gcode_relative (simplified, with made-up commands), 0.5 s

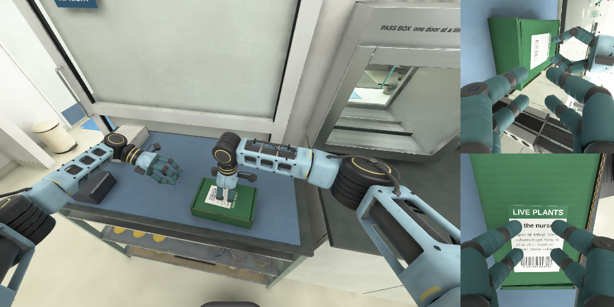R 467 8 991, 0 0 -100, -97 24 0, 30, tips 18 -24 131, 19 23 131, -19 23 131, -19 -25 132. L 512 201 1032, -21 -86 -47, -10 -46 88, 18, tips 18 17 131, 19 -18 131, -19 -17 132, -19 17 131. Base. Head 0 45. Camera 136 1 1524, 71 0 -71, 0 -100 0

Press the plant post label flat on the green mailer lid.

T1 G91 G1 X2.9 Y12.0 Z-26.7 A0.0 B0.0 C0.0 S30.7
T2 G91 G1 X2.5 Y11.1 Z5.2 A0.0 B0.0 C0.0 S17.8
